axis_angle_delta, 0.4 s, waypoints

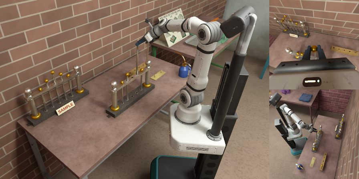R 404 -319 1236, 74 -20 -64, -26 -97 0, 23. Base. Camera 307 1081 1864, 7 -81 -58, -100 -9 1

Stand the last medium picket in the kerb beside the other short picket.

position: 0.0 0.0 -13.9; rotation: 0.53 0.85 0.03 0.5; gripper: 0.0
base: 0.0 0.0 0.0
